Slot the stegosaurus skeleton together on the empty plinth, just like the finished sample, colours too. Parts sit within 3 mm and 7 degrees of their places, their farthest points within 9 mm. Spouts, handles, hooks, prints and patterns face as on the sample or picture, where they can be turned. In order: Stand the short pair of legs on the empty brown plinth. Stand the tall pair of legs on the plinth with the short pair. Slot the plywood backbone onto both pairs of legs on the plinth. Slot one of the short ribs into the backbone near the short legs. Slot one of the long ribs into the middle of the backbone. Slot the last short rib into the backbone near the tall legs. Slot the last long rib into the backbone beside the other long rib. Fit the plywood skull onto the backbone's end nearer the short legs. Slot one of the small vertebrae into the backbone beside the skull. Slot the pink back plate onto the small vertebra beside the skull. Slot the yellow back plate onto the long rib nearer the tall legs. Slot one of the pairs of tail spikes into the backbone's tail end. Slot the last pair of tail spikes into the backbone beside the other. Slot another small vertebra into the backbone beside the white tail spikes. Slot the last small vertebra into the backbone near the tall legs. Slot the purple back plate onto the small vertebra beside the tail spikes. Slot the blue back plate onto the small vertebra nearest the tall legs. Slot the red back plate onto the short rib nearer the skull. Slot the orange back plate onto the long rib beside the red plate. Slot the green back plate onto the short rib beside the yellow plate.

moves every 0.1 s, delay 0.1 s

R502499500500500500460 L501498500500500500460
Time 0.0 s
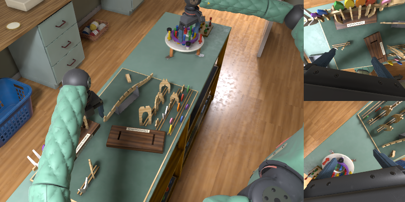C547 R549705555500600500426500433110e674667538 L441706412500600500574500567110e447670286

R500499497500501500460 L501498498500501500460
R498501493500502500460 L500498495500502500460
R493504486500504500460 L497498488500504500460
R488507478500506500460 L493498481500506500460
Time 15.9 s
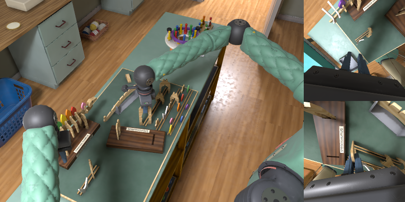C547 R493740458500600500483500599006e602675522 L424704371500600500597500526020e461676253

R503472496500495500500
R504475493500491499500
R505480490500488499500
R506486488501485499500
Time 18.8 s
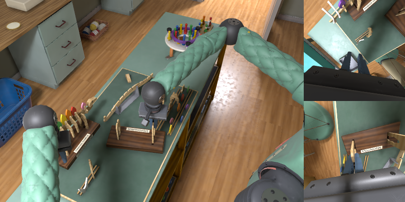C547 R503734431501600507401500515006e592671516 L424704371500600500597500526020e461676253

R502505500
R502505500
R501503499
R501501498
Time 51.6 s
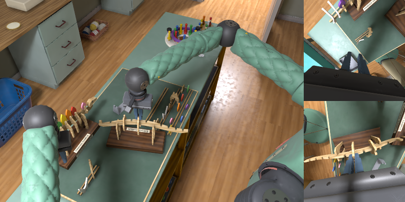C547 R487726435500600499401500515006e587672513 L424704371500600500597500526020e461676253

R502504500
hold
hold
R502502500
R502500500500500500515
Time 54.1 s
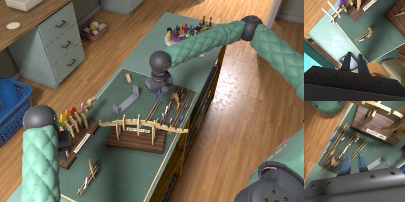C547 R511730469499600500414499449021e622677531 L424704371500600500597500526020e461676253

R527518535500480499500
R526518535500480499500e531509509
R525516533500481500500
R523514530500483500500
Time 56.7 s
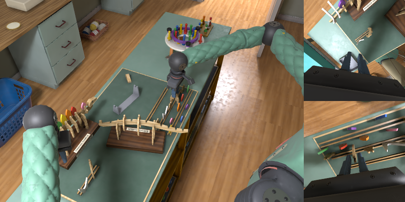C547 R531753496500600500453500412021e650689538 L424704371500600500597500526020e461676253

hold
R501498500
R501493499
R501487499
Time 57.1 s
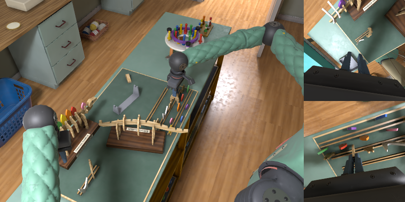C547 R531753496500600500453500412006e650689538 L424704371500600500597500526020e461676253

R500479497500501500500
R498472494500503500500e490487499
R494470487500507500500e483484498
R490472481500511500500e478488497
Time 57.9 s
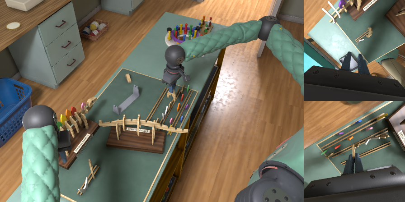C547 R523735483500600500433500426006e637679536 L424704371500600500597500526020e461676253

R482478467500519500500e463493490
R482478466500519500500e463492489
R482478466500519500500e463491488
R483480467499519500500e465490487
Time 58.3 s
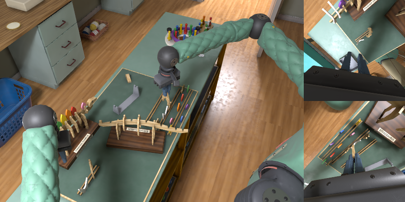C547 R516727471500600500417500444006e626675533 L424704371500600500597500526020e461675253

R482478467499519501500
R482479466500519501500
R482478466500519500500
R482479466499519500500
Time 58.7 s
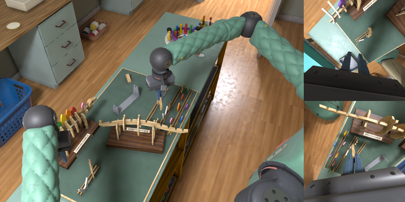C547 R507718455500600500404500472006e610668526 L424704371500600500597500526020e461676253

R483480468499518501500
R484482469500517501500
R486487473500516500500
R488494476500514500500
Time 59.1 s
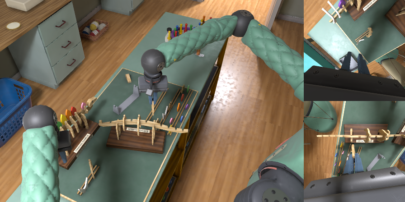C547 R500711442500600499400500498006e599663519 L424704371500600500597500526020e461676253

R490502481500511500500
R493509485500508501500
R496516490499506501500
R499519495
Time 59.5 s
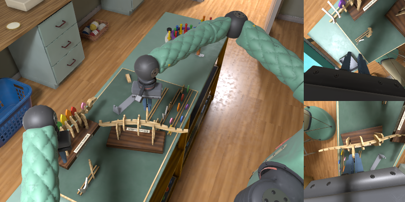C547 R496712435500600499401500512006e594663516 L424704371500600500597500526020e461676253

R500516498500501500500
R501509499
R501503499
hold
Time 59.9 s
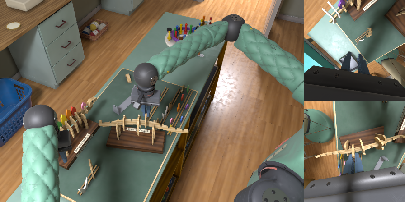C547 R495719434500600499401500515006e592667516 L424704371500600500597500526020e461676253

hold
hold
R502500501
R502502500501500500500
R501505500
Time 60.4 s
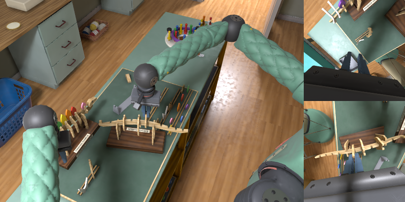C547 R495720434500600499401500515006e592667516 L424704371500600500597500526020e461676253

R501506500
R501507500
R502507500e495504497
R502508499
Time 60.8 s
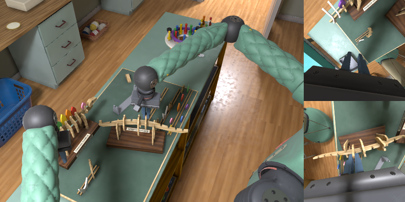C547 R495722434500600500401500515006e592668516 L424704371500600500597500526020e461676253

R502508500
R502508500501500499500
R502510500
R501512500
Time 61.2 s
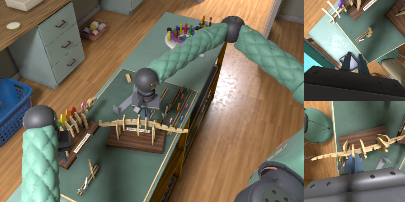C547 R495724434500600500401500515006e592668515 L424704371500600500597500526020e461675253

R501510500
R502504500
hold
hold
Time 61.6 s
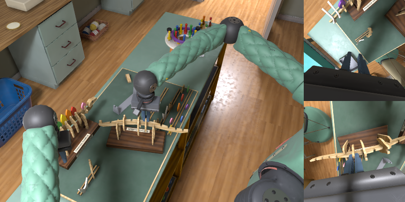C547 R495726433500600501401500515006e591669515 L424704371500600500597500526020e461675253

R502502500
R502500500500500500515
hold
hold
hold
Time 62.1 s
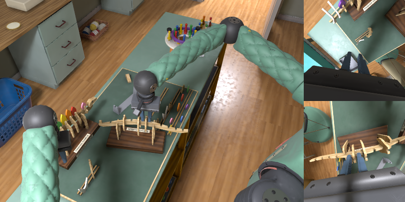C547 R495727433500600501401500515021e591669515 L424704371500600500597500526020e461676253

R502497500 L502498500
R502492500 L503501502
R502486501 L505506505
R504479502 L509514510
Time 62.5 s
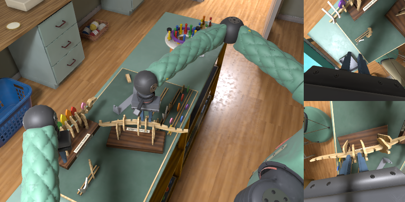C547 R495726433500600501401500515021e591669515 L424705371500600500597500526020e461676253

R508474505500500500479 L512522515500499501500
R520474513 L515529521
R532478521 L518534524
R542482528 L519537526500499500500
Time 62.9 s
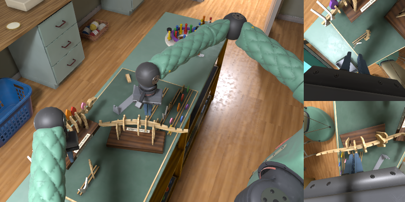C547 R500716437500600501401500515000e599663520 L429716378500600500596500526020e458677258

R546484531 L518536524
R547485532e548496522 L516532521
R546486530 L514527517501499500500
R542486527 L511520514
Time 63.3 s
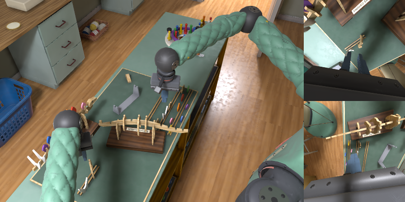C547 R516711449500600501401500515000e615662527 L435729387500600499596500528020e456679263

R537488524 L508516511
R531490521499500500500 L506511507
R525492517 L505506505
R517495511 L503501502
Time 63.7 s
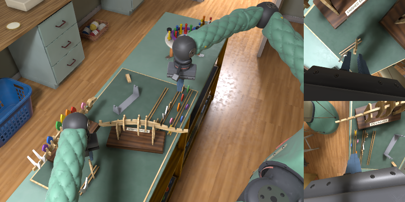C547 R533706460499600500401499515000e636661534 L438737392500600500596500528020e454681267

R511496506
hold
R503498501
hold
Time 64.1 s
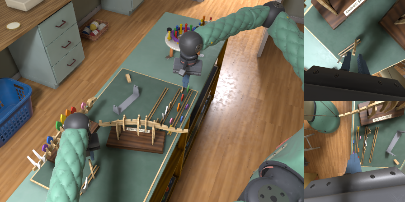C547 R536705462500600500401500515000e639661535 L439738393500600500596500528020e454681267

hold
L502503501e498498506
L502508501
L501513501
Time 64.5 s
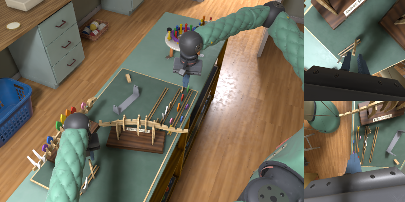C547 R536705463500600500401500515000e639662535 L439738393500600500596500528020e454680267

L501517500
L501514500
L501509500499499500500
hold
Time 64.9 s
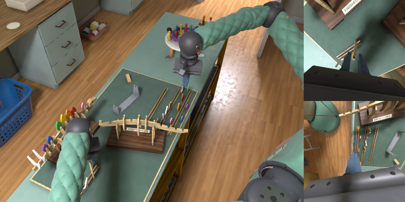C547 R536705463500600500401500515000e639662535 L439745393500600500596500528020e454681267

L502499500500500500500
hold
L501498499500500500480
L501498500
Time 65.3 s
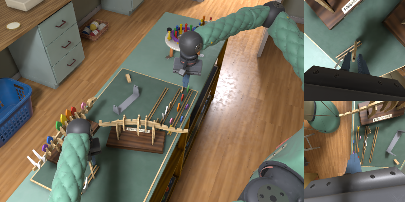C547 R536705463500600500401500515000e639662535 L439746393500600500596500529020e453682268

hold
hold
L501495500
L501490500
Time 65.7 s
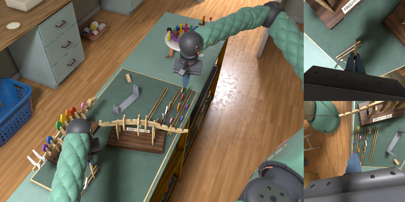C547 R536705463500600500401500515000e639662535 L439746393500600499596500529006e453682268

L503480501
L506469504500502501500
L511462510500503501500
L517457517500505500500e492488521
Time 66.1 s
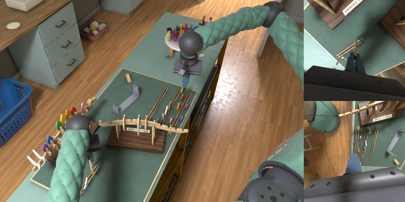C547 R536705463500600500401500515000e639662535 L439739394500600500596500528006e453681268

L523457524500507500500
L528459528499508500500
L531461531499509500500
L532462532500509499500
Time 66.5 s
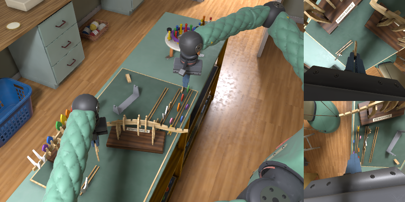C547 R536705463500600500401500515000e639662535 L448722403499600499598501519006e450675277

L533462532500510499500e490483542
L533462532500510500500
L533464533500510500500
L532468532500509500500
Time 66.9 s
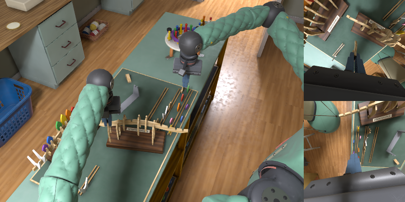C547 R536705463500600500401500515000e639662535 L460707416500600499600500505006e446668292

L530474530500509500500
L527481527500508500500e497488539
L524491523500507500500
L521500520500506500500
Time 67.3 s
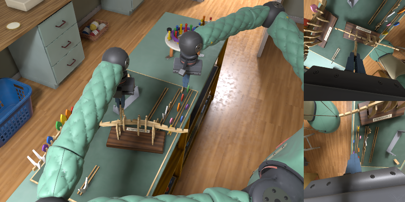C547 R536705463500600500401500515000e639661535 L472697429500600499600500493006e444663308

L517511515500504500500
L511520510500503500500
L506529505
L503536502e498516505
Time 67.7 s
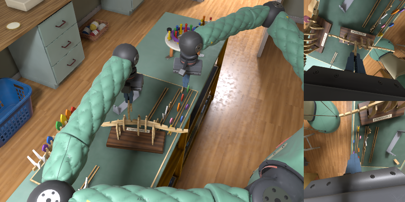C547 R536705463500600500401500515000e639661535 L479701435500600498599500486006e443663317

L502536500e498516502
L502531500e498515502
L502522500e499512505
L502514500
